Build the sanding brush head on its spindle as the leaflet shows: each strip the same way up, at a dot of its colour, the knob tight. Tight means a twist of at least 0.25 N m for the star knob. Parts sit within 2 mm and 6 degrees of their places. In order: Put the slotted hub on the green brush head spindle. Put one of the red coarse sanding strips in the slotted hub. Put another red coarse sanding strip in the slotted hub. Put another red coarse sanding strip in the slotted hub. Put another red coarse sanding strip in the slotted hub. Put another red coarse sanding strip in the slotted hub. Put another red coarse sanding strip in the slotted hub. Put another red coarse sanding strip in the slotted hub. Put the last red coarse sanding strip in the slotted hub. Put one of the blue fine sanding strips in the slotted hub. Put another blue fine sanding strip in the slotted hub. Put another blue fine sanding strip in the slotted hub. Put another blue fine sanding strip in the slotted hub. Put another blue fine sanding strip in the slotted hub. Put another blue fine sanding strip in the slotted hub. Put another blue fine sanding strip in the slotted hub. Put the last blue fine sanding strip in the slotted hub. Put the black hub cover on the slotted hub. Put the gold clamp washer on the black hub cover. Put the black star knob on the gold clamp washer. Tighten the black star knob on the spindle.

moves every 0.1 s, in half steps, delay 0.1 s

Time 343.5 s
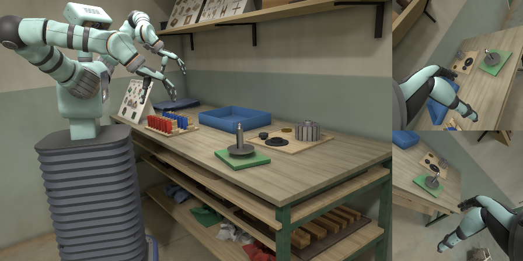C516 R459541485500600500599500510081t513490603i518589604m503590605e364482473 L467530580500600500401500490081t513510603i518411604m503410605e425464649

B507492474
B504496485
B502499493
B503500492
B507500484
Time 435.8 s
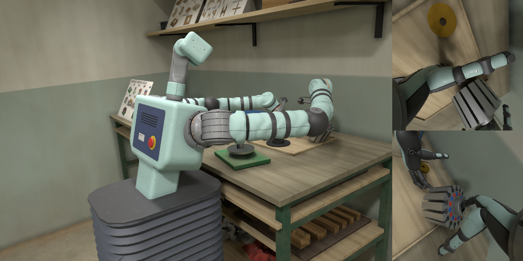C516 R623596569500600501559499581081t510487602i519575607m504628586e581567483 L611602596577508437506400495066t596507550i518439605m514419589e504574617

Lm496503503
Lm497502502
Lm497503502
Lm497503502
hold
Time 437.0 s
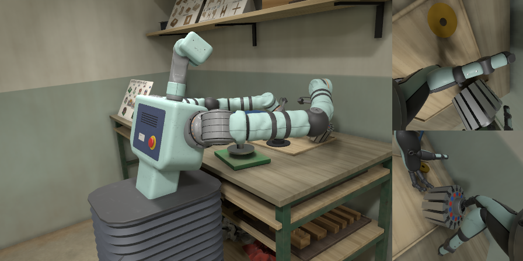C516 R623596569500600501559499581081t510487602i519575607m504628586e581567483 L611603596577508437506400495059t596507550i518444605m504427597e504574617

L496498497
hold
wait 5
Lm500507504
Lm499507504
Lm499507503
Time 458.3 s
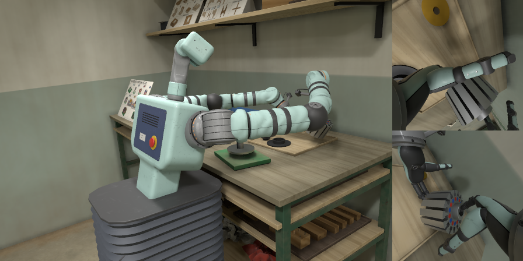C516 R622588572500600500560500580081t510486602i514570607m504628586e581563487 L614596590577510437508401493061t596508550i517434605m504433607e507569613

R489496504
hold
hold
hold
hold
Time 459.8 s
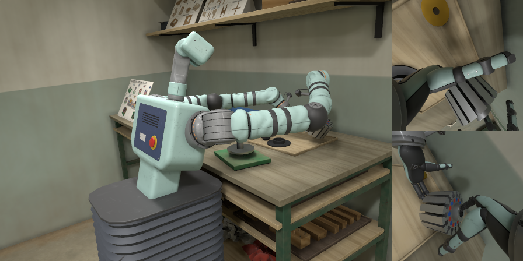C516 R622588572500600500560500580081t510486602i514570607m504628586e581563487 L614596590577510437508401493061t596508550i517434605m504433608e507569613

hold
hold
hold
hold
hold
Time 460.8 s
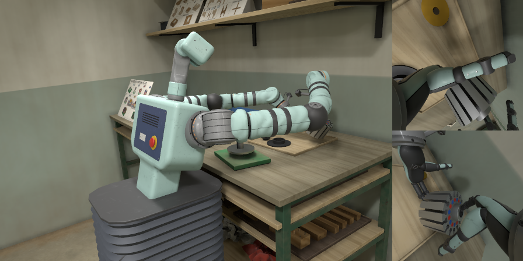C516 R622588572500600500560500580081t510486602i514570607m504628586e581563487 L614596590577510437508401493061t596508550i517434605m504433608e507569613

hold
hold
hold
hold
hold
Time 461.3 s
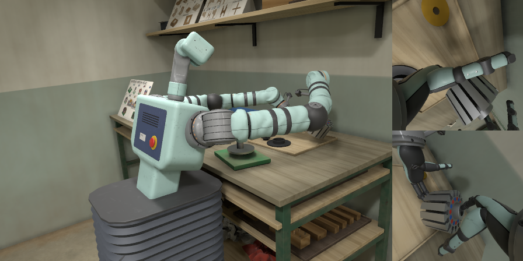C516 R622588572500600500560500580081t510486602i514570607m504628586e581563487 L614596590577510437508401493061t596508550i517434605m504433608e507569613

hold
hold
hold
hold
hold
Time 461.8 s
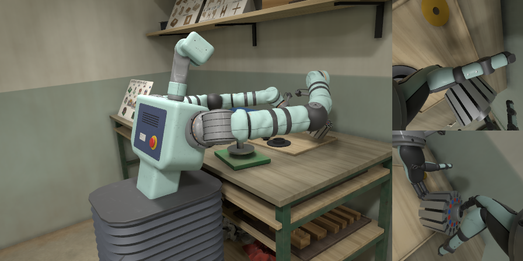C516 R622588572500600500560500580081t510486602i514570607m504628586e581563487 L614596590577510437508401493061t596508550i517434605m504433608e507569613

hold
hold
hold
hold
hold
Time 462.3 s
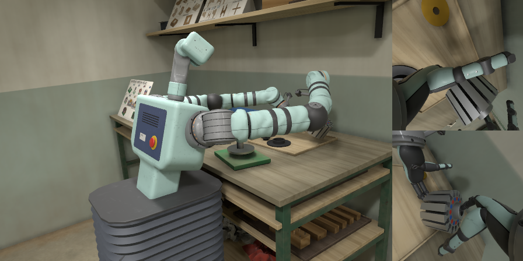C516 R622588572500600500560500580081t510486602i514571607m504628586e581563487 L614596590577510437508401493061t596508550i517434605m504433608e507569613

hold
hold
hold
hold
hold
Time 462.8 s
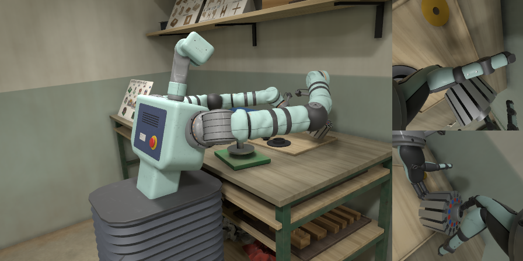C516 R622588572500600500560500580081t510486602i514570607m504628586e581563487 L614596590577510437508401493061t596508550i517434605m504433608e507569613

hold
hold
hold
hold
hold
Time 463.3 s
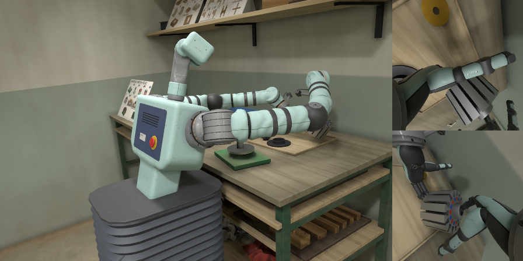C516 R622588572500600500560500580081t510486602i514570607m504628586e581563487 L614596590577510437508401493061t596508550i517434605m504433608e507569613

hold
hold
hold
hold
hold
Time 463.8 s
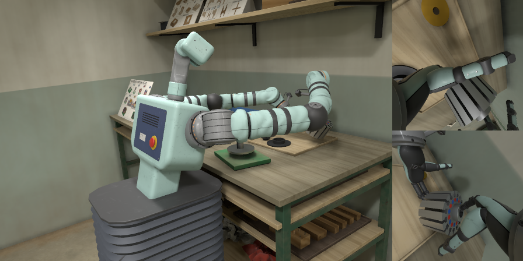C516 R622588572500600500560500580081t510486602i514570607m504628586e581563487 L614596590577510437508401493061t596508550i517434605m504433608e507569613

hold
hold
hold
hold
hold
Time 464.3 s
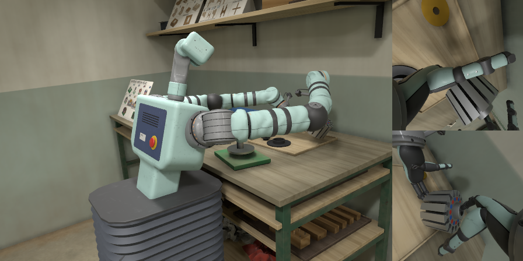C516 R622588572500600500560500580081t510486602i514570607m504628586e581563487 L614596590577510437508401493061t596508550i517434605m504433608e507569613

hold
hold
hold
hold
hold
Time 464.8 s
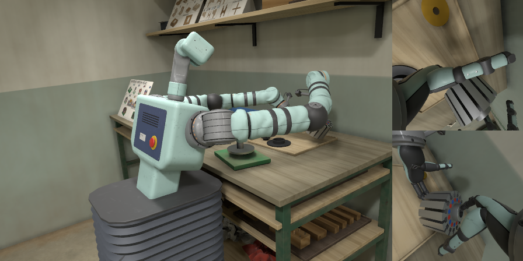C516 R622588572500600500560500580081t510486602i514570607m504628586e581563487 L614596590577510437508401493061t596508550i517434605m504433608e507569613

hold
hold
hold
hold
hold
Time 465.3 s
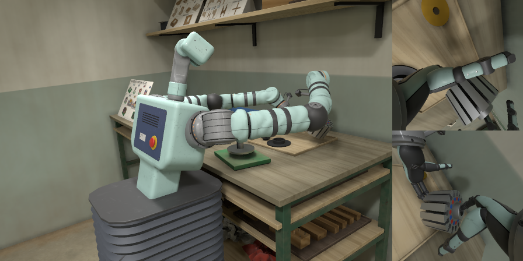C516 R622588572500600500560500580081t510486602i514570607m504628586e581563487 L614596590577510437508401493061t596508550i517434605m504433608e507569613

hold
hold
hold
hold
hold
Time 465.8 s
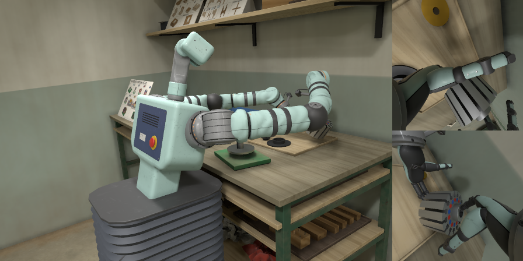C516 R622588572500600500560500580081t510486602i514570607m504628586e581563487 L614596590577510437508401493061t596508550i517434605m504433608e507569613

hold
hold
hold
hold
hold
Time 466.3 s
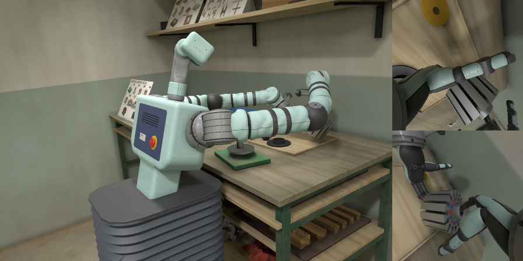C516 R622588572500600500560500580081t510486602i514570607m504628586e581563487 L614596590577510437508401493061t596508550i517434605m504433608e507569613

hold
hold
hold
hold
hold
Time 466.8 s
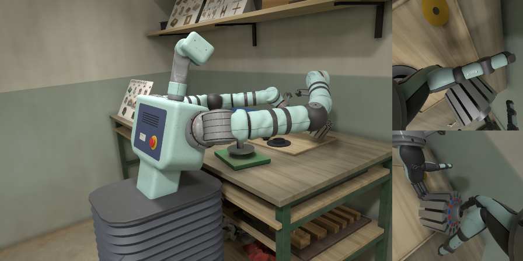C516 R622588572500600500560500580081t510486602i514570607m504628586e581563487 L614596590577510437508401493061t596508550i517434605m504433608e507569613

hold
hold
hold
hold
hold
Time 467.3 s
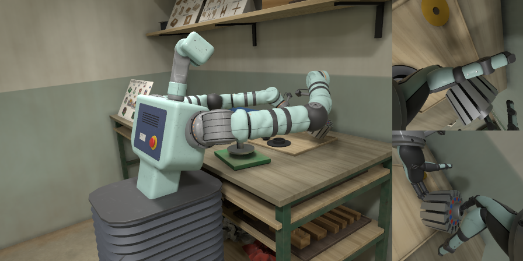C516 R622588572500600500560500580081t510486602i514570607m504628586e581563487 L614596590577510437508401493061t596508550i517434605m504433608e507569613

hold
hold
hold
hold
hold
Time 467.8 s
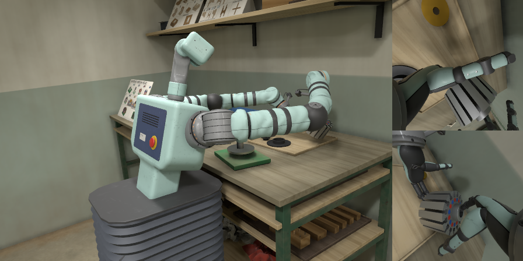C516 R622588572500600500560500580081t510486602i514570607m504628586e581563487 L614596590577510437508401493061t596508550i517434605m504433608e507569613

R488492502 L496478489
R484486500500498500500 L494474487496502497500
R478478497500502500500 L492466485496504497500
R477472493500504500500e500484498 L490458482499506496500
R471464490500504500500 L487450478499510496500
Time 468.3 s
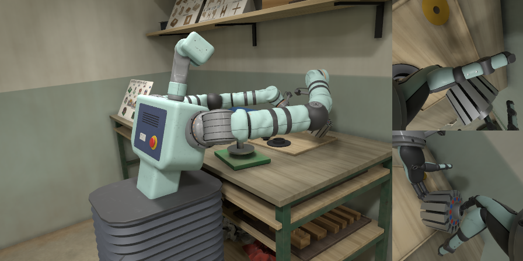C516 R621586571500600500562500578081t510486602i513571607m504628586e581561485 L614594589576510436508401493061t596508550i517434605m504433607e506568614

R468458485500504500500 L483446475496512497500
R466452485500506500500 L484438473496512497500
R464448483500508500500 L482434471497514495500
R460446482500510500500 L478432468497516495500
R461444480498512500500 L479432467498516498500
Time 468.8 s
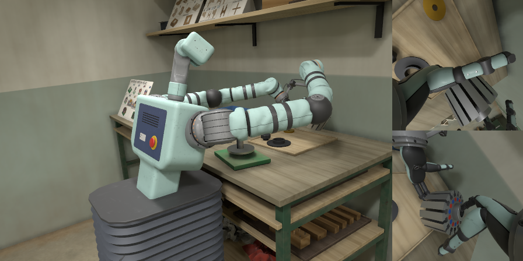C516 R615575566500600501569499572081t510486602i514570607m504628586e581553479 L610583584568510427507401492061t596508550i517434605m504433608e506562615

R459442478498512500500 L479430467496516497500
R459444478500510500500 L477432466496516497500
R461446478500510500500 L477434466497516495500
R461448478498512500500 L477436466497516495500
R462454480498510500500 L478442468496516497500
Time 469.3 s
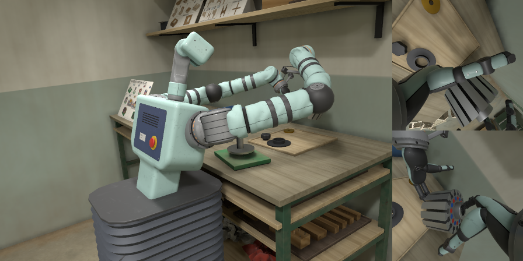C516 R607562559501600501578499563081t510486602i514570607m504628586e580545475 L605570578558510419506401492061t596508550i517434605m504433608e507557613

R466458481500510502500 L480448469496516497500
R468464483500508502500 L480454471496514497500
R470470485498506500500 L481458475498512498500
R473476490498506500500 L483464477498510498500
R479482493498504500500 L485472480496508497500
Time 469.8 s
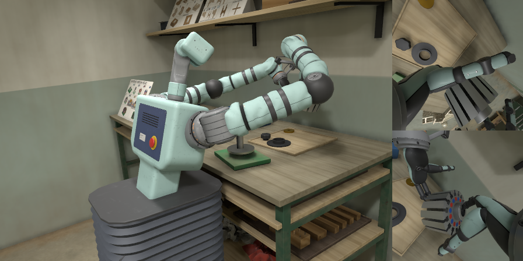C516 R601553553500600500584500554081t510486602i514570607m504628585e577538471 L601560572547511413505401491061t596508550i517434605m504433608e508552610

R482488497498502500500 L488476484
R486490500 L492480487496504497500
hold
hold
R491496503500498500500 L493484491
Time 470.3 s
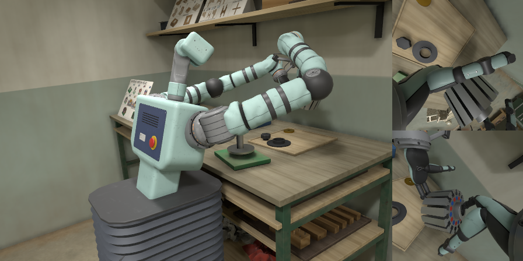C516 R599551551500600500586500551081t510486602i514570607m504628585e576535470 L600558570543510411504401491061t596508550i517434605m504433608e509551609

hold
hold
hold
B497503498
B492509494
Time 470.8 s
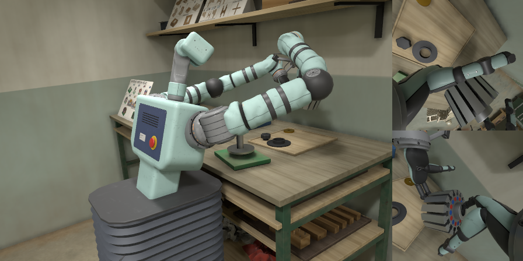C516 R599551551500600500586499551081t510486602i514570607m504628585e576535469 L600558570543510410504401491061t596508550i517434605m504433608e508551609

B484516488
L485480494496500497500 B477523482
B471531478
B465537474
B461541470
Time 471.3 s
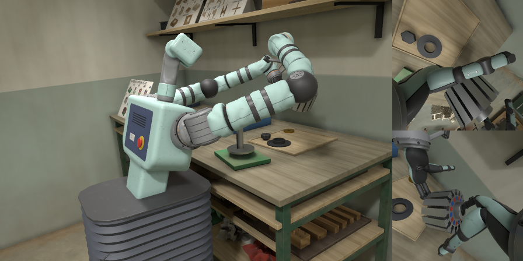C516 R587551546500600501589500546081t510486602i514570607m504628585e560535466 L589558565539510408504401490061t596508550i517434605m504433608e500551610

L490486493 B458544468
B456547466
B456548465
B457547466
B458545468
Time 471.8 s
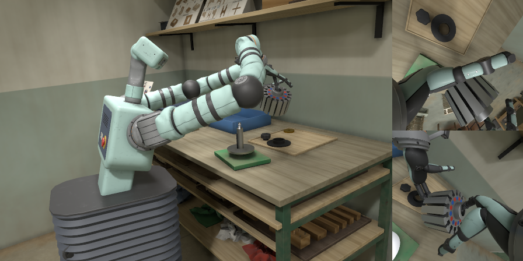C516 R557550538500600500594499534081t510486602i514570607m504628585e521535462 L562558556527510404503401490061t596508550i517434605m504433608e479551612

B461542470
B465537472
B470531477
B476525482
B483518487
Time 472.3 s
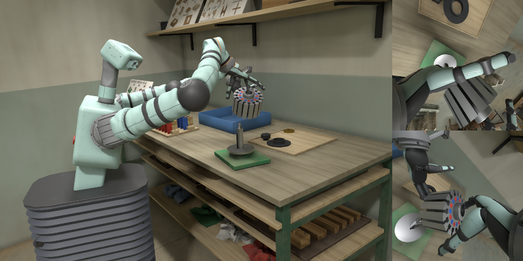C516 R530550535501600500597499524081t510486602i514569607m504628585e487535463 L537558552516510402502401490061t596508550i517434605m504433608e462551615

B490510492
hold
L498486488
hold
hold
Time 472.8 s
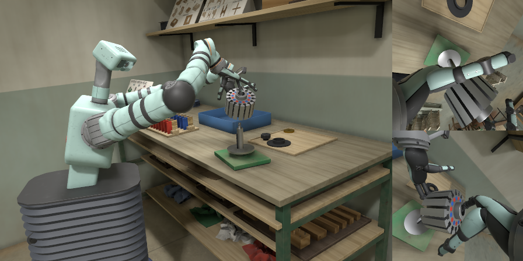C516 R525551534500600500598500521081t510486602i514569607m504628585e478536463 L532559551513510401502401490061t596508550i517434605m504433608e458551616

hold
hold
hold
hold
hold
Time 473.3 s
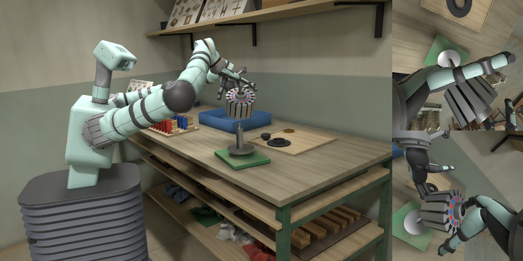C516 R525550534501600500598499521081t510486602i514570607m504628585e478535463 L531558551513510401501401490061t596508550i517434605m504433608e458551617

hold
hold
hold
hold
hold
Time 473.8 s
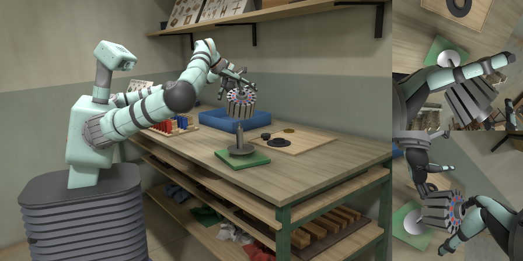C516 R525551534501600500598499521081t510486602i514570607m504628585e478535463 L532558551513510401501401490061t596508550i517434605m504433608e458551617

hold
hold
hold
hold
hold
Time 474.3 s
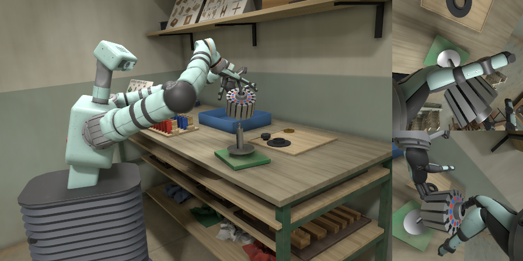C516 R525551534500600500598499521081t510486602i514570607m504628585e478535463 L532558551513510401501401490061t596508550i517434605m504433608e458551617

hold
hold
hold
hold
hold
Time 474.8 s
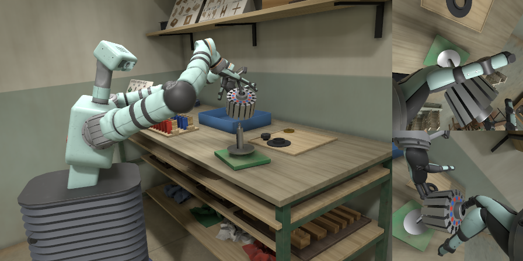C516 R525551534500600500598499521081t510486602i514570607m504628585e478535463 L532558551513510401501401490061t596508550i517434605m504433608e458551617

R491498508 L491488495
R492500510 L491490495
R492506512 L491494497
R492510512 L491498497
R492512514 L491502497
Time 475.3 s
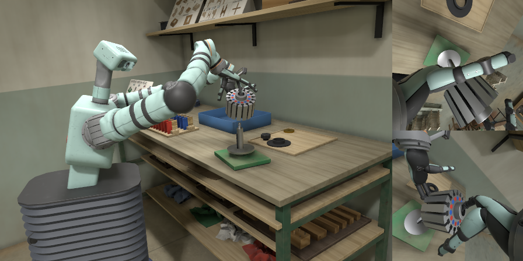C516 R525552534500600500598499521081t510486602i514570607m504628585e479536463 L532559551513510401501401490061t596508550i517434605m504433608e458552617

R492516514 L489506498
R492518514 L490510500
R492520512 L492510499
R492520510 L491510497
R493520507 L491510495
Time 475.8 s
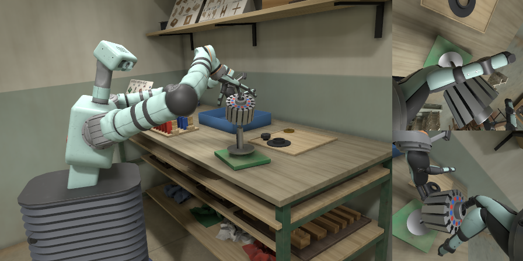C516 R524557536501600500598499521081t510486602i514570607m504628585e479538463 L531565552513510401501401490061t596508550i517434605m504433608e457556620

R493518507 L493508495
R493516505 L493506495
R493514505 L493502495
R493510505 L493500495
R493506505 L493496495
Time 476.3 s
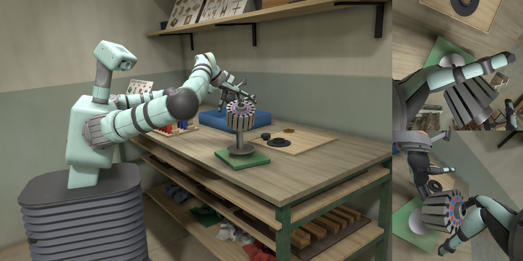C516 R524563536500600500598500521081t510486602i514570607m504628585e480541462 L531572553513510401501401490061t596508550i517434605m504433608e457560622

R493502507 L493492495
hold
R493498505
hold
hold
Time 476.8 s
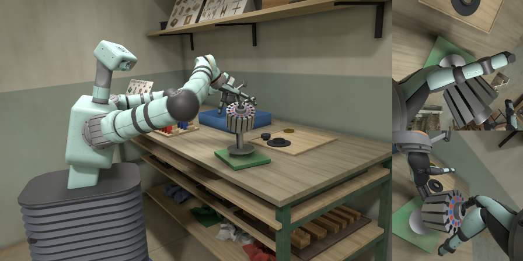C516 R524565536500600500598500521081t510486602i514570607m504628585e480541462 L531573553513510401501401490061t596508550i517434605m504433608e457560622

hold
hold
hold
hold
hold
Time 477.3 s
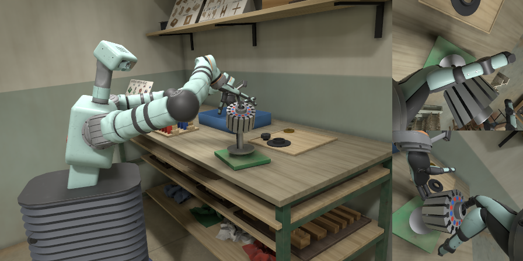C516 R524565536500600500598500521081t510486602i514570607m504628585e480542462 L531573553513510401501401490061t596508550i517434605m504433608e457560622

hold
hold
hold
R495498505 L491488495
R493502507 L491492495
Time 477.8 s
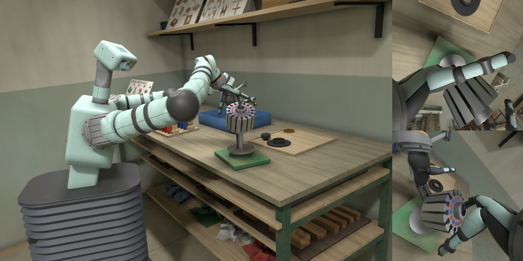C516 R524565536500600500598500521081t510486602i514570607m504628585e480542462 L531573553513510401501401490061t596508550i517434605m504433608e457560622

R493504507 L493494495
R493504507 L493492495
R493504505 L493492495
R493504505 L493494495
R493504505 L493494495
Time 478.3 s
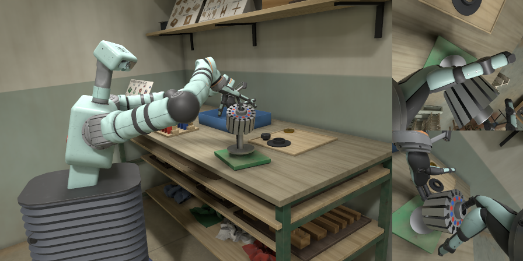C516 R524567536500600500598500521081t510486602i514570607m504628585e480543462 L531575553513510401501401490061t596508550i517434605m504433608e457562622

R493504505 L493492495
L493490495
hold
R493496509 L493488497
R494498513 L494492499
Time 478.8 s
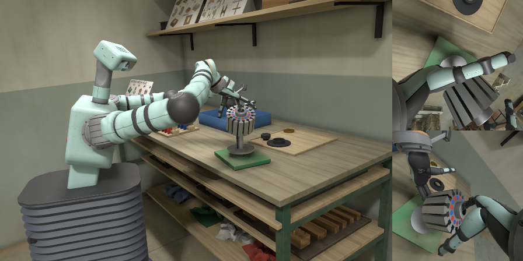C516 R524568537500600500598500522081t510486602i515570607m504628585e480543461 L531577553513510401501400490060t596508550i517435605m504434608e457563623

R494498515 L492492501
R493498515 L492492503
R493498515 L492492503
R493498515 L492492501
R492498514 L492492501
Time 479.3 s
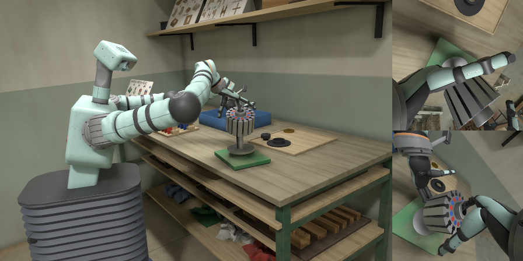C516 R524569539500600500598500522081t510486602i515570607m504628585e481543464 L531578554513510401501400490060t596508550i517435605m504434608e457564624

R492498514 L494492501
R494498515 L494494501
R494498515 L494496503
R494496515 L494494503
R494496513 L492494503
